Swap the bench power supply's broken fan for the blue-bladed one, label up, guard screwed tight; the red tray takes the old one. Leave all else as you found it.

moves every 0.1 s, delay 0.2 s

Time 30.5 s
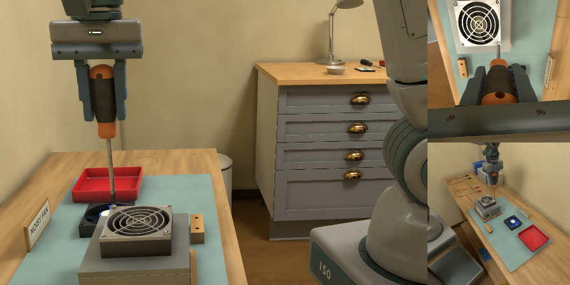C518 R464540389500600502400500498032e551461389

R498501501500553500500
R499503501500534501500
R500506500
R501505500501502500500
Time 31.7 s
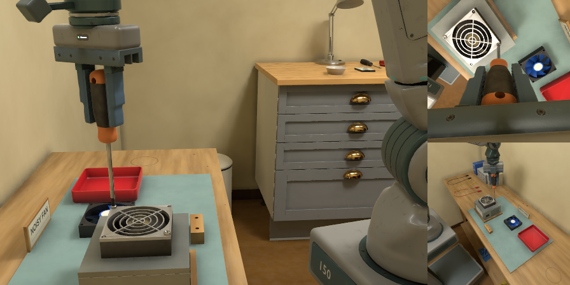C518 R463541389500600502407499536032e549462388

R503502501500441499500
R503502501500441499500
R502502501500441499500
R502502502500442499500
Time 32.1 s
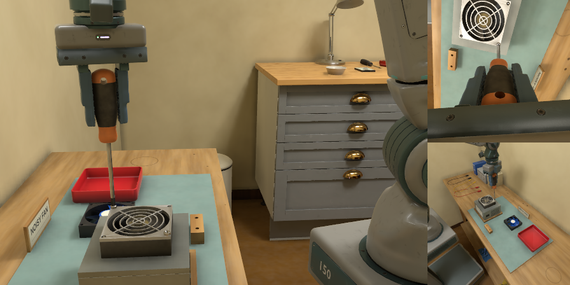C518 R464541389498600502408499462032e551461389

R502502502500442499500
R501502502501441499500e500501507
R501502502501441499500
R500502503500441499500
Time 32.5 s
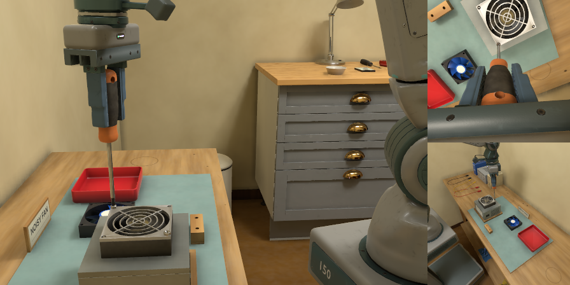C518 R465541390497600500480500402032e552461390

R500502503500441499500
R499502502501441499500
R499502502501442499500
R499502502501442499500
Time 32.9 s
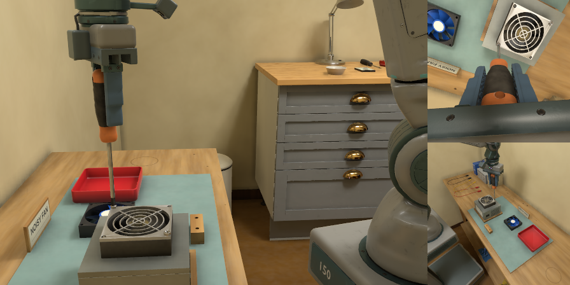C518 R465541391498600498553500415032e552461393

R498502501500441499500
R498502501500441499500
R498502500500441499500
R499502499500441500500e496502510
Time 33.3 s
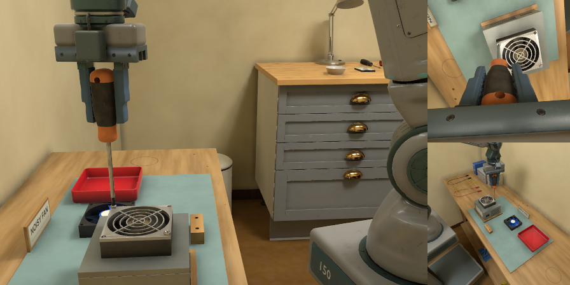C518 R464541391500600498600500497032e550462395

R499501499500445500500
R499498500500466499500
R500495500500491499500
R501495501500521500500
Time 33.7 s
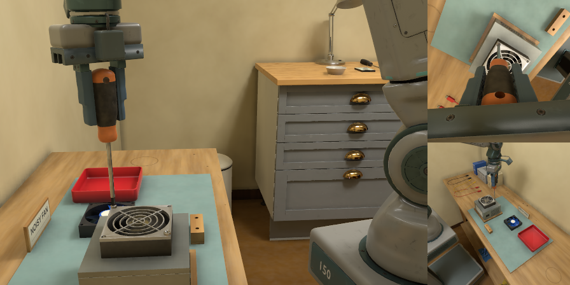C518 R463541391501600499572500570032e549463398

R502497501501546501500
R502499501501556500500
R502499500500557500500
R502500500500557501500
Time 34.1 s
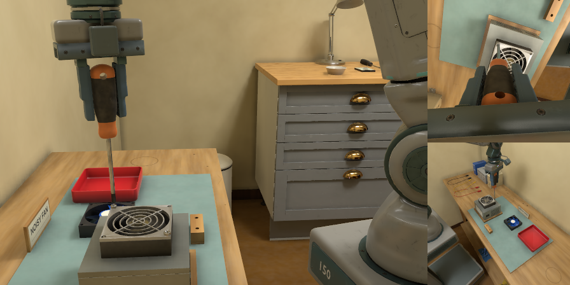C518 R463540391501600499590500545032e549462397

R503500500500558501500
R503499499500558500500
R501500499500558500500
R501500498500558500500
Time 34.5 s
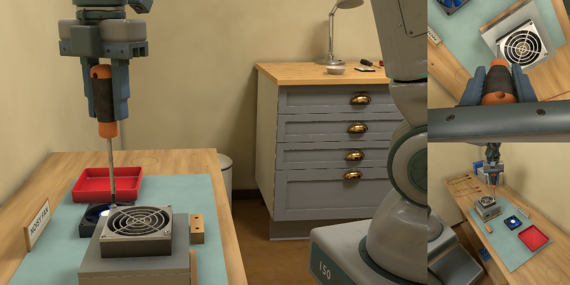C518 R465539391499600499587500451032e551461394

R501500498500557500500
R501499498500557500500
R500500498500558500500
R500500498500558500500
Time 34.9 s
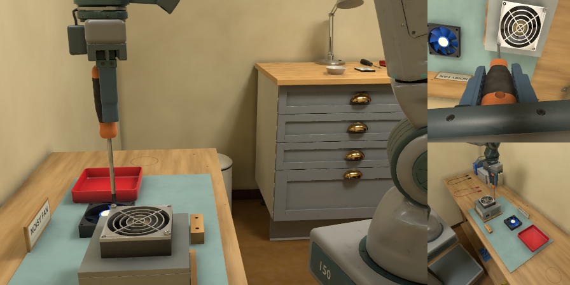C518 R465540390499600500519500402032e552461392

R499500498500558500500
R499499498501558501500
R498500499501558501500
R498500499500557500500
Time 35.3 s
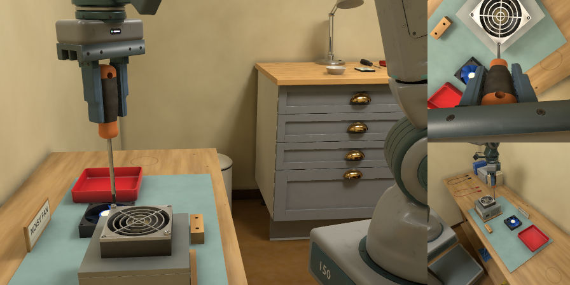C518 R465540390499600501437500422032e552461390

R498500500499557500500
R497499500500558501500
R498499500501558501500
R498500501500558500500e496501501
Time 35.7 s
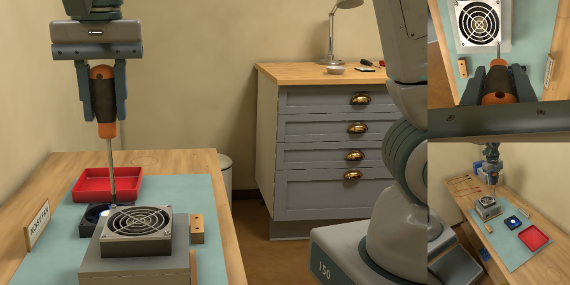C518 R464540389500600502400500498032e551461389

R498501501500554500500
R499504502500534500500
R500506500
R500504500500502500500
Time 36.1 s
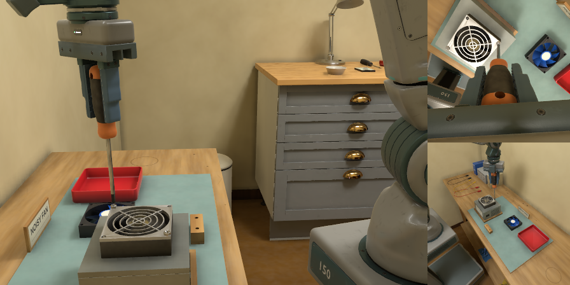C518 R463540390501600502425500566032e549462388

hold
hold
R501502500500475500500
R502502499500451500500
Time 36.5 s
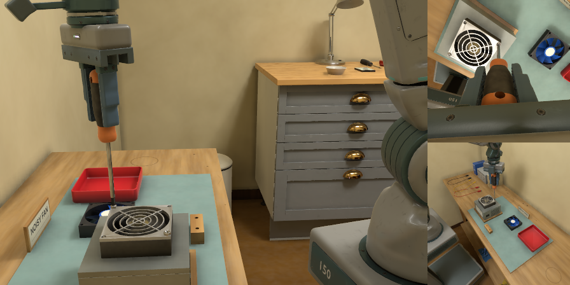C518 R463541390501600502432500574032e548462388

R502502499500443500500
R502502499500442499500
R502502500500441499500
R503502501500441499500
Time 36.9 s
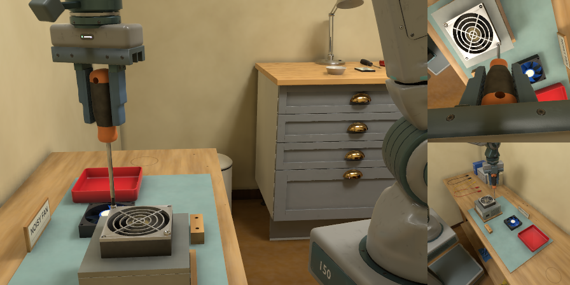C518 R464541389499600502401499516032e550462389

R503502501500441499500
R503502502500441499500
R502502502500441499500
R502502502501441499500
